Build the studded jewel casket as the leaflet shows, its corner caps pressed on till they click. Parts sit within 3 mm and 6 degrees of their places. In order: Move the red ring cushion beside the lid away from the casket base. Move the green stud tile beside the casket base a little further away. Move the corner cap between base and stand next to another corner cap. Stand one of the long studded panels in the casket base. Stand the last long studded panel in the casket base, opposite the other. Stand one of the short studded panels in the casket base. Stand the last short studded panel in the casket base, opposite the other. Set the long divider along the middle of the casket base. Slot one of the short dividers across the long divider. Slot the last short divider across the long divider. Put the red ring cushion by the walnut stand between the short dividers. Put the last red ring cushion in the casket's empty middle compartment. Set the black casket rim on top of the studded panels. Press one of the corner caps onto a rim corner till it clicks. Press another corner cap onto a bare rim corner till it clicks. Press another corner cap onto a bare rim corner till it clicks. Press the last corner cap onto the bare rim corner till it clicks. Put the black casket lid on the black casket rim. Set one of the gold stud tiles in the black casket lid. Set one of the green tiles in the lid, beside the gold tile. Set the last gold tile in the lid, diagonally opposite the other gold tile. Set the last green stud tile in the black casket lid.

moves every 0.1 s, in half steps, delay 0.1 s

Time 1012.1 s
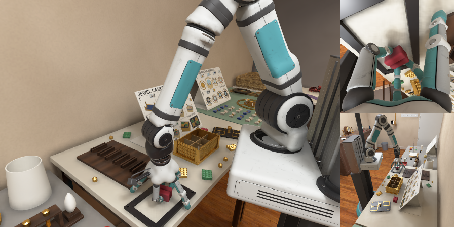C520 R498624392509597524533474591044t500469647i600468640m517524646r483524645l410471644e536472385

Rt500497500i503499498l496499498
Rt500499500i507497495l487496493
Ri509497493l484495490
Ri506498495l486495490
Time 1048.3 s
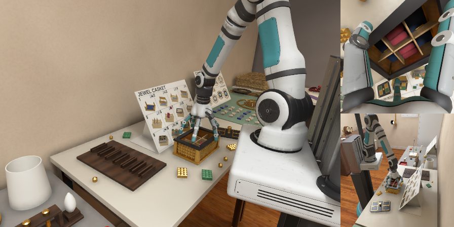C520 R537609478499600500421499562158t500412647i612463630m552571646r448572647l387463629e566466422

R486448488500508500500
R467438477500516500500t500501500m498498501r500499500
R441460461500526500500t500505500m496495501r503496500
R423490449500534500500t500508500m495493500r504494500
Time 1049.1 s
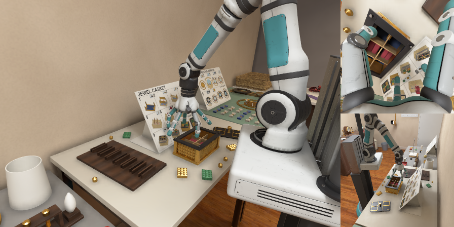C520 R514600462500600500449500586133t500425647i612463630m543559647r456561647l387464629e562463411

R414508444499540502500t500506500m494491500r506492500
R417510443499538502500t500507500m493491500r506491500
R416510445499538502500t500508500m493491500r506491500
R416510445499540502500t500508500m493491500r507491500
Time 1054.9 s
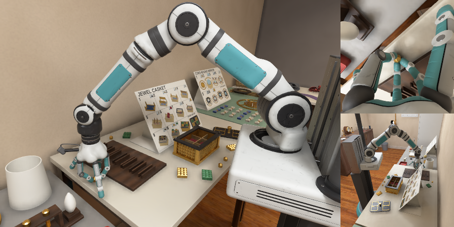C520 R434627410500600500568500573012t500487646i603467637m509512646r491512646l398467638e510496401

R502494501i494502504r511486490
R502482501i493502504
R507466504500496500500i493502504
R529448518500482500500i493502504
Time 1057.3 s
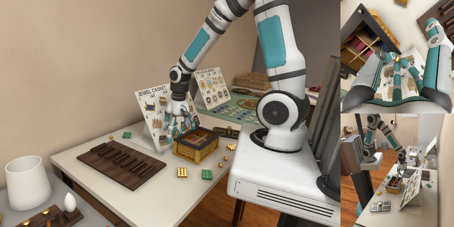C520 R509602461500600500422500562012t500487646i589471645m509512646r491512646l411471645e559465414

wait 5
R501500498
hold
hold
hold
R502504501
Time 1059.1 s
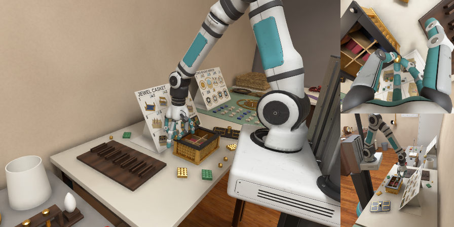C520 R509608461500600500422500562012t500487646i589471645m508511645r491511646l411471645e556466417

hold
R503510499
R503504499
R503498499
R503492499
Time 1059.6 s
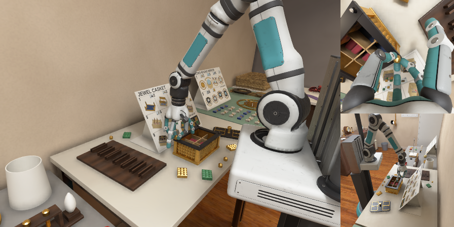C520 R509607461500600500422500562012t500487646i589471645m508511645r491512646l411471645e556466416

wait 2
Rt500514492m492489493r508488492
Rt500505498m497496498r503496498
Rt500499500m500501500r500501500
hold
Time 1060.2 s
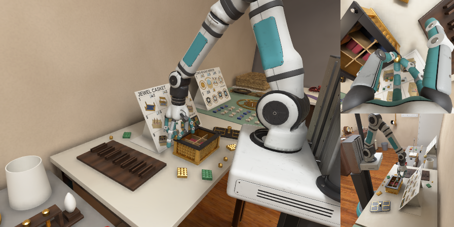C520 R509607461500600500422500562014t500485647i589471645m509512646r491512647l411471645e556466416

Rt500500499m500500499r500501499
Rt500500499m501500499r500500499
Rt500497499i503499499m502502499r498502499l497499499
Rt500494500i510497495m504504500r497504500l490497495
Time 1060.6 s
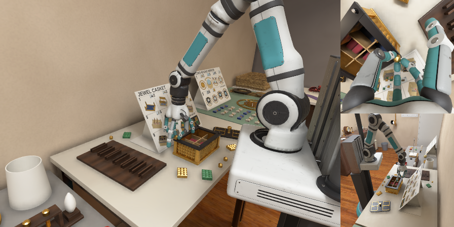C520 R509607461500600500422500562018t500484646i590471645m510514646r490514646l411471645e557466416

Ri515495491l487496492
Rt500497501i515495490m502502501l487496492
Ri512496491l489496492
Ri509497493l492497494
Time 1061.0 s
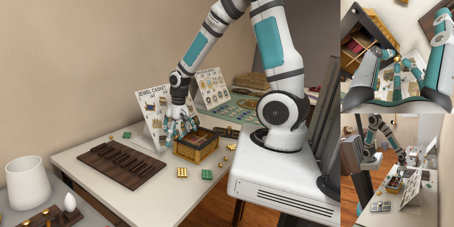C520 R509607461500600500422500562027t500478647i606466635m513517646r487518647l396466636e557466416

Ri506498495l493498495
Rl495498496
Rl497499497
R500496500
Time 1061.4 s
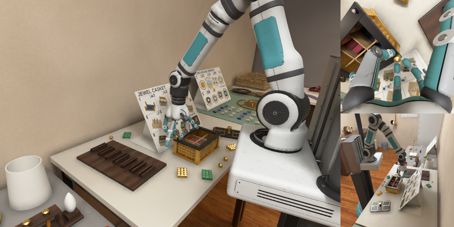C520 R509607461500600500422500562027t500478647i612464630m513517647r487518647l389464631e557466416

R500484500
R496468498500502500500t500499500m501502500r499501500l498499498
R474460493500518500500l498499498
R442460484500536500500t500499500
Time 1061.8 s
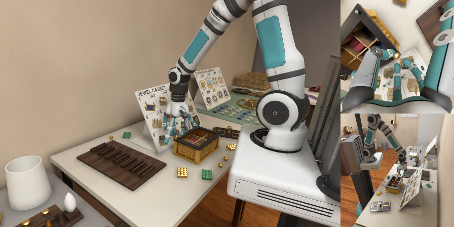C520 R505600460500600500428500569030t500478647i612464630m514518646r486518647l392465633e558465413

R410478478500554500500
R387500473500566500500
R378510472499572502500
R377512478499570502500
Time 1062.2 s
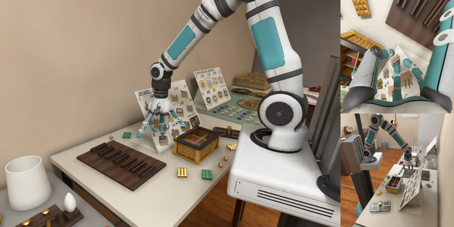C520 R481600454500600500468500595030t500477647i612464630m514519647r486519647l392464634e548469414

R378512495499560502500
R378514515499546502500
R387516541499530502500
R396516561
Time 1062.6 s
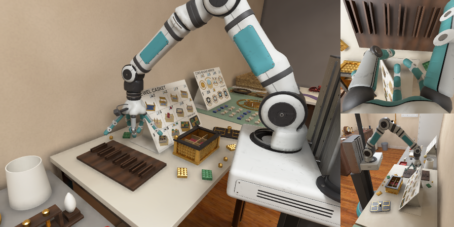C520 R458603457501600500496500600030t500477647i612464630m514519647r486519647l392464634e531480419

R408516584501494503500
R420516595501482503500
R430516599501476503500
R436514597501474503500
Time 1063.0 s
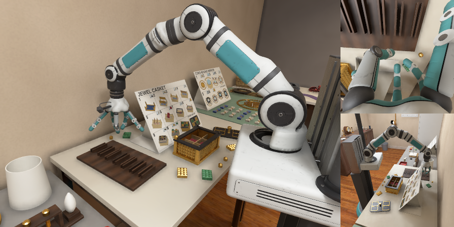C520 R438607478501600500485501599030t500477647i612464630m514519647r486519647l392464634e518498430

R443520587501476503500
R452528576502478501500
R466534554502484501500
R485534528
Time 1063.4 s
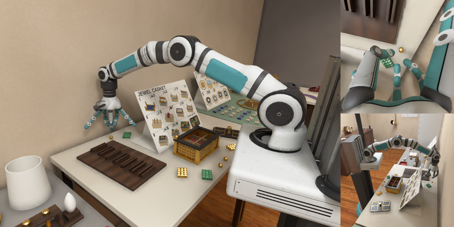C520 R428612491501600500472501596030t500477647i612464630m514519647r486519647l392464634e510520438

R497524510501498503500
R502510501
hold
hold
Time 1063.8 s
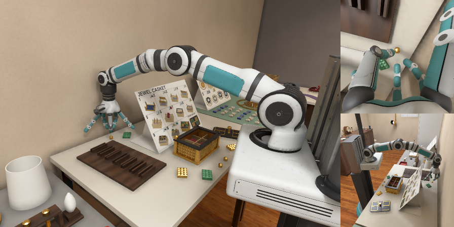C520 R428616493500600500471500596030t500477647i612464630m514519647r486519647l392464634e510523439

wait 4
R502508501
R502520501
R502538501
R502548501
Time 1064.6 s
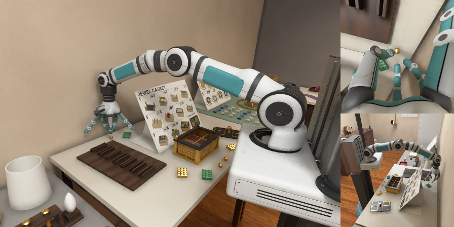C520 R428620493500600500471500596030t500477647i612464630m514519647r486519647l392464634e509526440

R503542499
R503526499
R503510499
hold
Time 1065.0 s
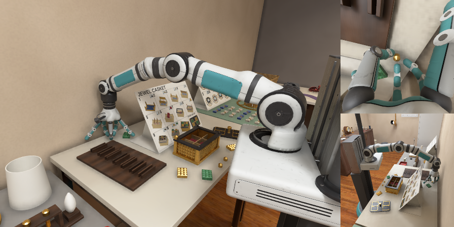C520 R428627493500600500471500596030t500477647i612464630m514519647r486519647l392464634e508529440

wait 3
Rt500504500m498497500r502497500l495499495
Rt500505500m497496500r503496500
Rt500505500m497496500r503496500
Rt500505500m497496500r503495500
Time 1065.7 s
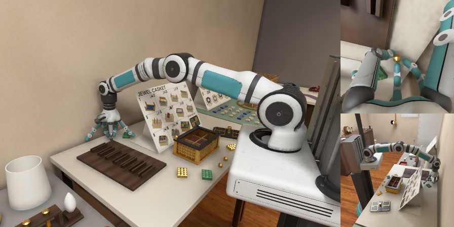C520 R428627493500600500471500596024t500481647i612464630m512516647r488516647l392465633e508529440

Rt500505500m497496500r503495500
Rt500506500m497496500r504495500
Rt500501500m497496500r501499500
Rt500505497m497497498r503496497l496499496
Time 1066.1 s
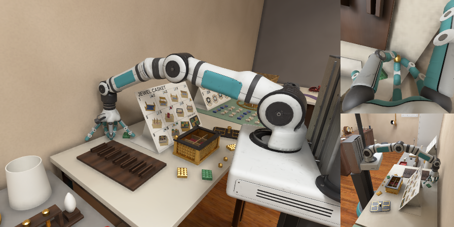C520 R428627493500600500471500596015t500485648i612464630m510513648r490513648l392465633e508529440

Rt500513492i496501503m493491494r508490493l498499498
Rt500519488i494502505m490487490r511485489l502500501
Rt500515491i494502505m492490492r509488492l505501504
Ri494502505l505502504
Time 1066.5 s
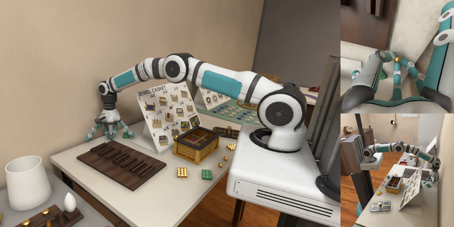C520 R428627493500600500471500596013t500487646i608465633m509512647r491512647l395465636e508529440

Ri494502505l503501502
Ri494502504
Ri494502504l500500499
R503490499i493502504l498500499
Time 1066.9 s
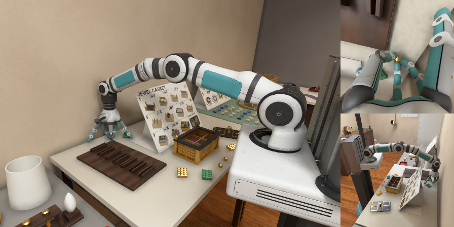C520 R428627493500600500471500596013t500487646i601467639m509512646r491512647l402468641e508529440

R503476499i493502504
R506448497i493502504l497499498
R514418492i494502503
R528414481t500515491i495502502r509487491
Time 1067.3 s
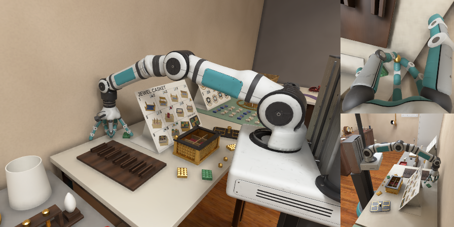C520 R428620493500600500471500596013t500487646i593470643m509512646r491512647l401468640e510521439

R550438468t500516490m491489492
R561464460t500517490m491488492r510486490
R549488470t500518489m490487491r510485489
R527506483t500519488m489486490r511484488
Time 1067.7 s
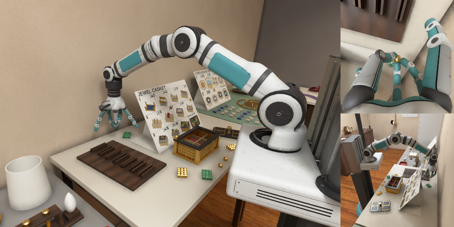C520 R439608486499600500471499596013t500487646i589471645m509512646r491512647l400468640e517503435

R513512493m489486489
hold
hold
hold
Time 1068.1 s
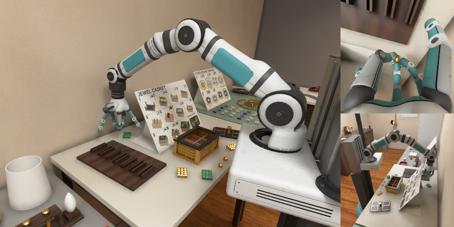C520 R440610485500600500471500596012t500487646i589471645m509512646r491512647l400468640e517502434

hold
B499501500
B495507500
B487518500
B479529500
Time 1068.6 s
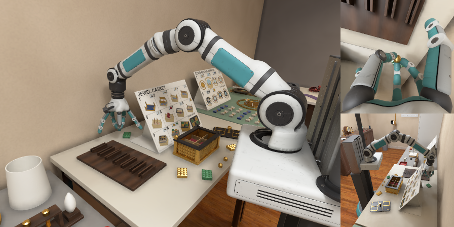C520 R441611483500600500471500596012t500487646i589471645m509512646r491512647l400468640e518502431

B473536500
B471539500
R500498500 B471539500
B475534500
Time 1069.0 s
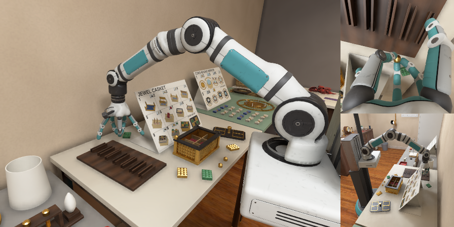C520 R446610464500600500471500596012t500487646i589471645m509512646r491512647l400468640e523502411

B482524500
B491513500
hold
hold
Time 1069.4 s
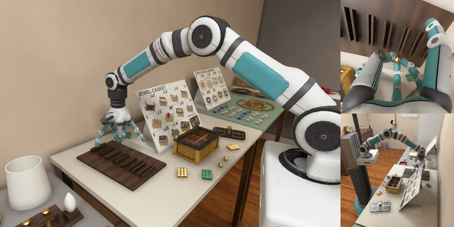C520 R448610453500600500471500596012t500487646i589471645m509512646r491512647l400468640e525503403

hold
hold
hold
hold
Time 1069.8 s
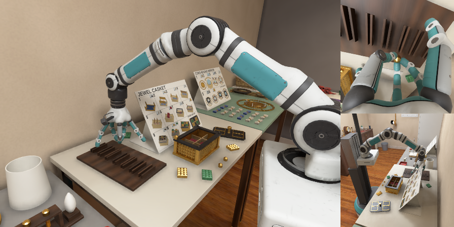C520 R448610453500600500471500596012t500487646i589471645m509512646r491512647l400468640e525502403

hold
R504486500
R510472499500494500500
R537460495500476500500
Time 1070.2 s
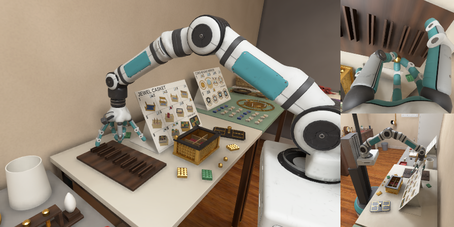C520 R449607453500600500469500595012t500487646i589471645m509512646r491512647l400468640e526500402

R567460491500456500500
R595470488500438500500
R612486486500426500500
R621494487500420500500
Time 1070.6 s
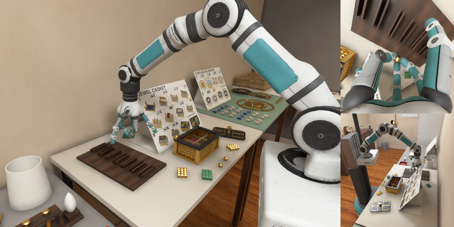C520 R470602451499600500427499569012t500487646i589472645m509512646r491512647l400468640e538486399

R622494485499418497500
R621494484499416497500
R621494484501416498500
R622494485500418500500
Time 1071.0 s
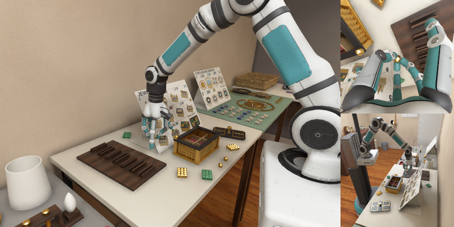C520 R493601448499600500402499522012t500487646i589472645m509512646r491512647l400468640e552474394

R620494486498418499500
R620494486501418498500
R618494485501420498500
R611494485501426498500
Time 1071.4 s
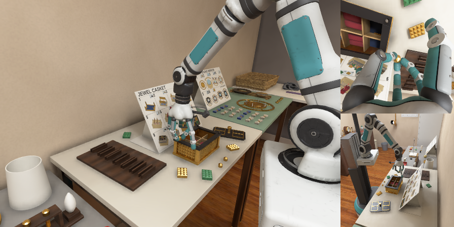C520 R521600444499600500410499456012t500487646i589472645m509512646r491512647l400468640e566467388

R595498488501434498500
R564508492499456497500
R530518496499478497500
R509514500
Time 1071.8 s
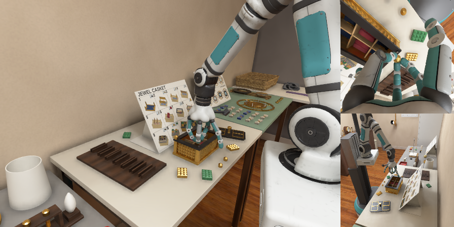C520 R532602443500600500426500433012t500487646i589472645m509512646r491512647l400468640e572465386

hold
hold
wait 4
R501504498
R499510497
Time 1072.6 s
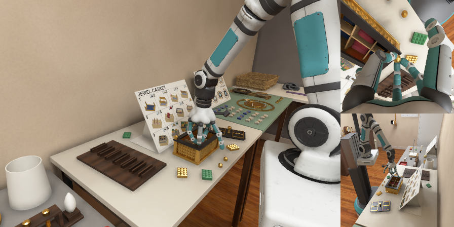C520 R532603443500600500425500433012t500487646i589472645m509512646r491511647l400468640e571465387

R501512498
R501514498
R503516499
R503518499
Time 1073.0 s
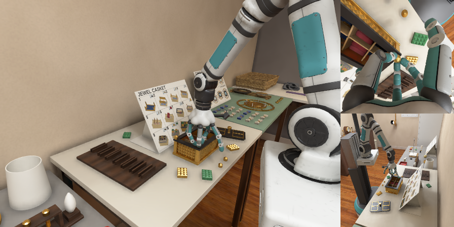C520 R532606443500600500425500433012t500487646i589472645m508511646r491511647l400468640e570466389

R501520498
R501518498m490487491r511484488
R501518498t500520487m490486490r511485489
R501516498
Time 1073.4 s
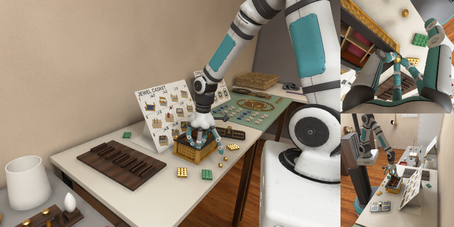C520 R532608443500600500425500433012t500487646i589472645m509511646r491511646l400468640e569466390

R501510498
R501504498
R501496498
R501492498
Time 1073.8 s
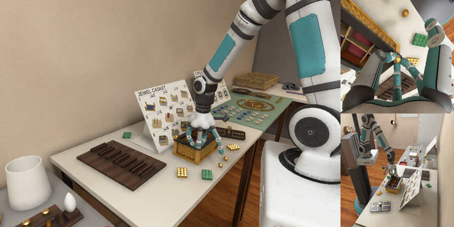C520 R532607443500600500425500433012t500487646i589472645m509511646r491511646l400468640e569466389

R501492498
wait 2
Rt500510494m495493495r506492495
Rt500500499m500499500r500499500
Rt500499500m500501500r500501500
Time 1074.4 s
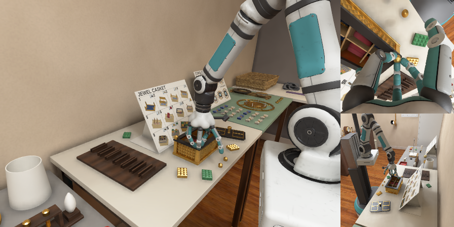C520 R532607443500600500425500433015t500485647i589472645m509512647r490512647l400468640e569466389

Rm500501500r500501500
Rt500500499m500501499r500501499
Rt500500499i502499499m501501499r499501499l499500499
Rt500496499i503499499m503504499r497504499
Rt500494500i511496494m503504501r497504500l493498494
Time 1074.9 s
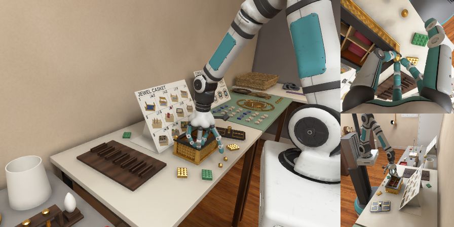C520 R532606443500600500425500433018t500483646i590471644m510513646r490514646l400468640e569466389

Rt500495500i513496492l490497492
Ri513496492l490497492
Ri511496493r500501500l493498494
Ri508497494l496498496
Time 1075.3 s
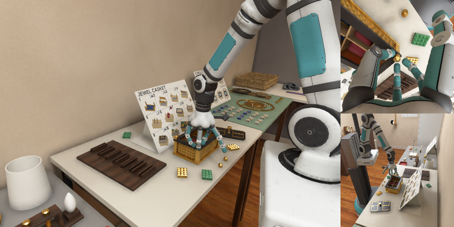C520 R532606443500600500425500433027t500478646i604467636m512517647r487517647l391465632e569466389

Rt500501500i506498494
Ri504499496
Rl499500499
R501492498
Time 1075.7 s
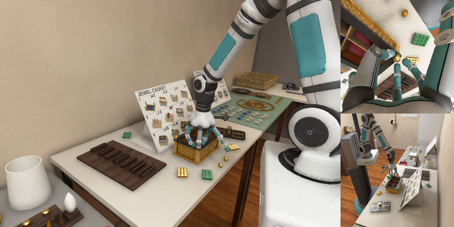C520 R532606443500600500425500433027t500479646i611464630m512517647r487517646l388463629e569466389

R501478498i501499499
R517470498500512500500t500498500m501502500r499501500
R547470494500532500500
R578484490500554500500
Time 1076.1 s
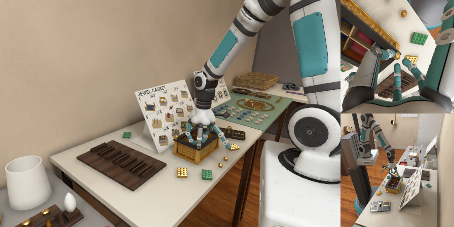C520 R534602443500600500421500438028t500478646i612463629m513518647r487518646l387463629e574464384

R601508487500570500500
R595538488500568500500
R568562492500548500500
R537566495501526498500
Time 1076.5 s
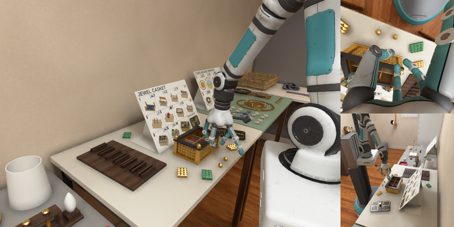C520 R553606440499600500402499480030t500477646i612463629m513519647r486518646l387463629e578463385

R514552499501510498500
R503530499
R500510500500500500500
R501500498
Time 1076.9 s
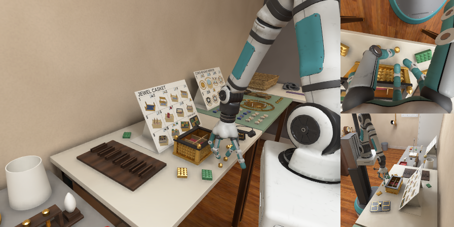C520 R556616440500600500401500488030t500477646i612463629m513519647r486518646l387463629e576466392

hold
hold
R500500500
hold
hold
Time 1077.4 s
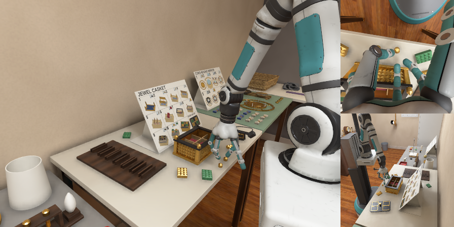C520 R556616440500600500401500488030t500477646i612463629m513519647r486518646l387463629e576466392

hold
R500508500
R500520500
R502538501
R502548501
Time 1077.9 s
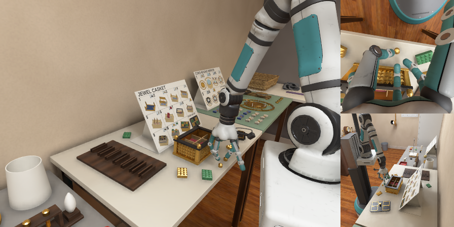C520 R556619440500600500401500487030t500477646i612463629m513519647r486518646l387463629e574468396

R500542500
R500526500
R501512498
hold
